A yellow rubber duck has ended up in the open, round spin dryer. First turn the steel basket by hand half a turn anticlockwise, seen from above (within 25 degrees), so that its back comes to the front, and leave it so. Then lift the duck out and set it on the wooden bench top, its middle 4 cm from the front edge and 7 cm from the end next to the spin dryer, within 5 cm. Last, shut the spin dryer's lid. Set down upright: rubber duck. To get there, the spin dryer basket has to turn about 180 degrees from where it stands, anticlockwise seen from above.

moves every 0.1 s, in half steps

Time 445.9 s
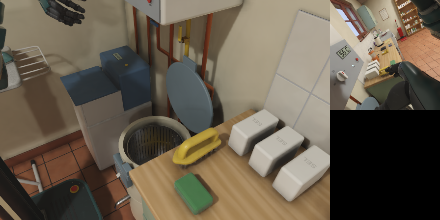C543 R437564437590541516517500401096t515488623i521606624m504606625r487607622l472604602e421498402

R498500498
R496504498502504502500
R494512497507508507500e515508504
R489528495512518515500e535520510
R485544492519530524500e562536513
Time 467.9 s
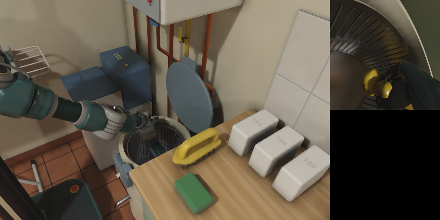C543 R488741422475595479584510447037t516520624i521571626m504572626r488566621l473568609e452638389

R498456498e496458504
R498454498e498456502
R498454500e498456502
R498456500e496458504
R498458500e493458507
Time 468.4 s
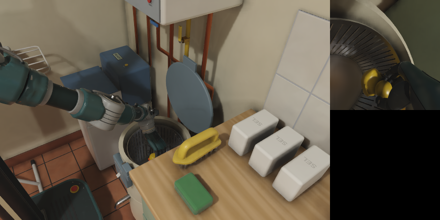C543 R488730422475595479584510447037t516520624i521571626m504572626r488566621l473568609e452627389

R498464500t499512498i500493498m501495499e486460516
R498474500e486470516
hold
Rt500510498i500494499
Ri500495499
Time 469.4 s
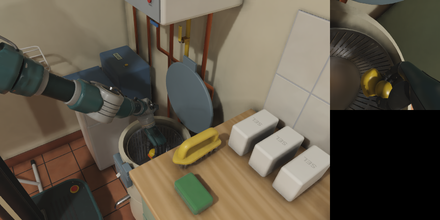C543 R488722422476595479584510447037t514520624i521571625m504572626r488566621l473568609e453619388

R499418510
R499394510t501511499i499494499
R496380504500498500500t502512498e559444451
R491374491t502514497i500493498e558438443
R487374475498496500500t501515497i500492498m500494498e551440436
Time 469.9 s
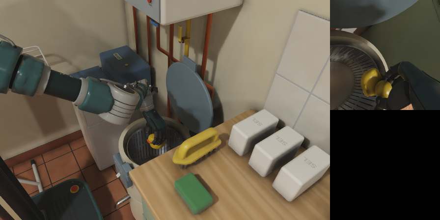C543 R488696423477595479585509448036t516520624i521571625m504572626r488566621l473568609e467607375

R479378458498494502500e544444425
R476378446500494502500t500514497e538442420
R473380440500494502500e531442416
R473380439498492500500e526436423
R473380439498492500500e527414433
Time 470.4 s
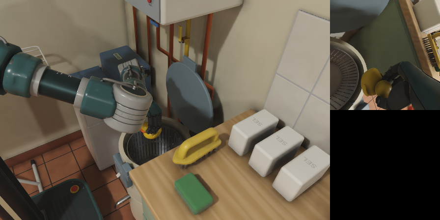C543 R482666410478595478588509453036t516520624i521571625m504572625r488566621l473568609e476593355

R473378439498492502500e528384441
R473378437498492502500e520370448
R473380435496492502500e510364445
R477390432498492502500
R484402425498492502500
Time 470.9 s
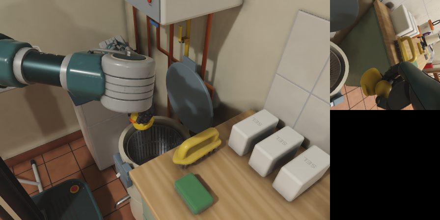C543 R476637394480595476591509459036t516520624i521571625m504572625r488566621l473568609e480563339

R497422412498492502500e463436401
R512442402498492500500
R523462393498492500500
R528474384498492500500
R532480382498492500500
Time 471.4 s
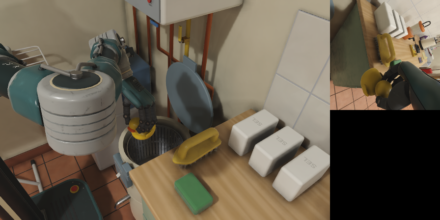C543 R480623368481595474594510466036t516520624i521571625m504572625r488566621l473568609e466557309

R532484388498492500500
R530494402
R525504419498496498500
R520520440
R516530458500498498500
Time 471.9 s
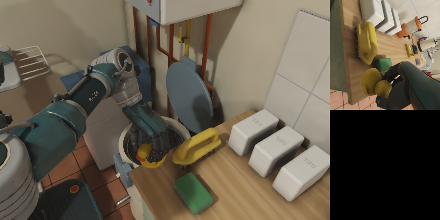C543 R487623345482594473595510470036t516520624i521571625m504572625r488566621l473568609e444564288

R511536475
R508534483
R505526489500500500500
R503516494
hold
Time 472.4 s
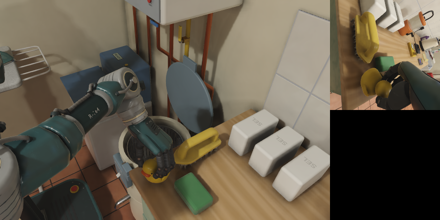C543 R490631340482594473595510471036t516520624i521571625m504572625r488566621l473568609e442565286

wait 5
R496498502
hold
hold
hold
R498502500
R498506500
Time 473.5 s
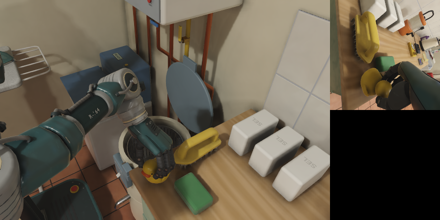C543 R490631340482595473595510471036t516520624i521571625m504572625r488566621l473568609e442565287

R496510500
R496510500
R498510500
R498510502
R498510502
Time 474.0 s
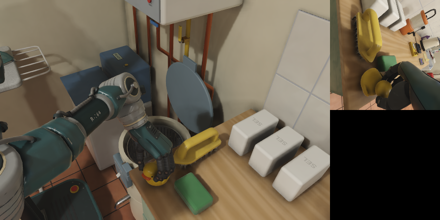C543 R490634340482594473595510471036t516520624i521571625m504572625r488566621l473568609e442564287

R496510502
R496498500
Rt503514498
hold
hold
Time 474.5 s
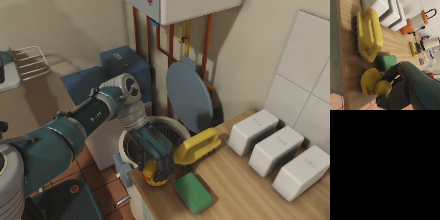C543 R490634340482595473595510471036t515520624i521571625m504572625r488566621l473568609e442564287

hold
hold
Rt501510498i500495499m500496499
Rt500503500i500498500m500499500
Rt500499500i500501500m500501500r500501500l500501500
Rt500499500i500502500m500501500r500502500l500502500
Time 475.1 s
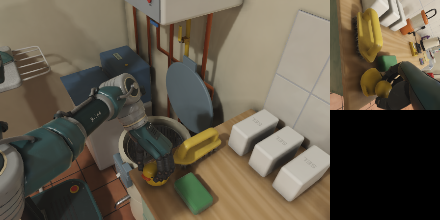C543 R490634340482595473595510471039t515519625i521572625m504573626r488567621l473568609e442564287

Rt500498500i500502500m500502500r500503500l500503500
Rt500498500i500503500m500503500r500503500l500503500
Rt500494500i500507500m500506500r500508500l500508500
Rt500493500i500508500m500507500r500513500l500513500
Rt500495500
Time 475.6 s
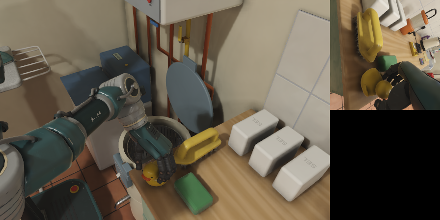C543 R490634340482595473595510471053t515512625i521580625m504580626r488579622l473580609e443564287

Rl500507500
hold
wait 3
R498490500t500499500i500502501m500502500r500502500l500501500
R498480500t500498500i500503501l500502500
R496466500i500503500m500503500r500503500l500502500
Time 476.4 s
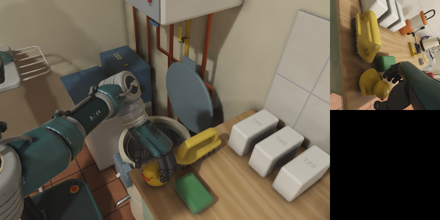C543 R490632340482595473595510471059t515510625i521584626m504583626r488584621l473586609e442564287

R496452502t500498500l500502500
R501438508500498498500
R504432518502494496500
R508434537507488489500
R516438559510482483500
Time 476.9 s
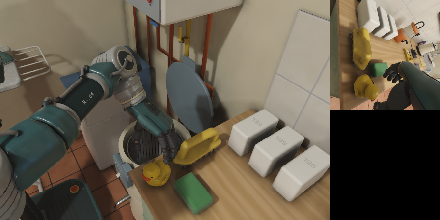C543 R492617345488596475597506477061t515509625i521585625m504585626r488585621l473588609e441564286

R523444584514476476500
R531450601517470472500l500499500
R532456611519466468500t500501500
R530460611521466468500t500502500i500498500m500498500r500498500l500498500
R522474614519468470500t500503500m500499500
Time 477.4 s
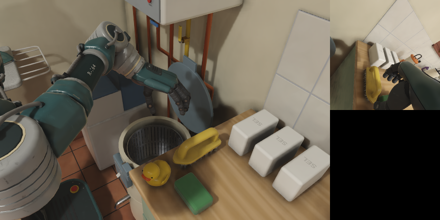C543 R501605372518598490598482502060t515510625i521584625m504584626r488585621l473586609e451561293

R517490617519470470500t500501500m500498500l500498500e547486545
R511506620517472472500t500501500i500499500r500498500e554484551
R507518622517472474500t500506500i500496500m500497500r500497500l500497500
R503528622517474474500t500499500i499500500m500499500
R501530625517474474500t500504500i500497500m500498500r500497500l500497500
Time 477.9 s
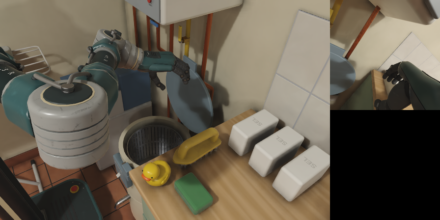C543 R505608403540591511589458520054t515513625i521581625m504582626r488581621l473582609e466558309

R501530623517474474500t500501500m500497500
R501530623516474476500t500503500m500499500r500497500l499498500e550524587
R501532623516474476500t500508499i500495500m500497500
R503532620515474474500t500501500i500499500m500499500e535532587
R504530610516476476500t500506499i500496499m500496499e526534578
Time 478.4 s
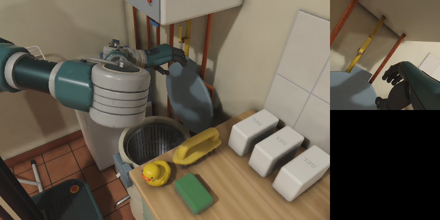C543 R507615435553578533571438532045t515518624i521577625m504579626r488578621l472580609e478565332

R502524594514480480500t499498500i500501500m500499500e518532571
R501518566510486485500e511524547
R501510542507490489500i500501500
R500504520t500498500
hold
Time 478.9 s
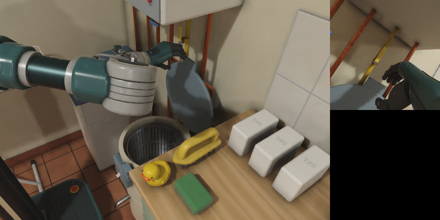C543 R507618448557571543562429534046t515517624i521577625m504578626r488578621l472580609e481570344

hold
hold
R502500504t500501500m500499500l500499500
R511500509r500499500
R524502520t500505499i500498500m500498499
R533504527t500501500m500499500r500499500l500499500
